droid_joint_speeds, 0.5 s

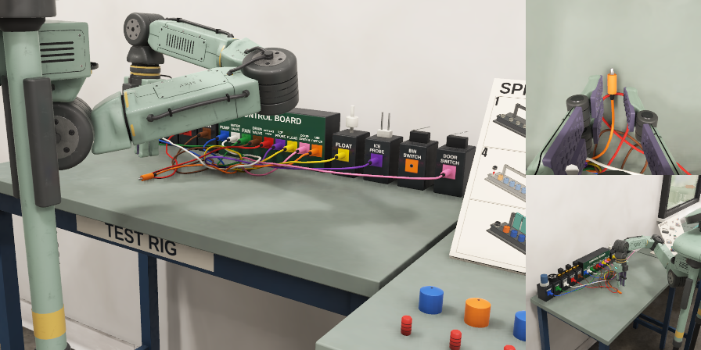R joints 37 99 -70 128 114 -99 -84, 522 167 74, -6 1 -100, 4 100 0, 22. Torso joints 618. Base. Camera -339 -953 394, 72 65 -26, 67 -74 1

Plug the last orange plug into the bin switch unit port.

[0.01, -0.04, -0.05, 0.00, -0.07, 0.01, -0.05, 0.85, 0.000, 0.000, 0.000, 0.000]
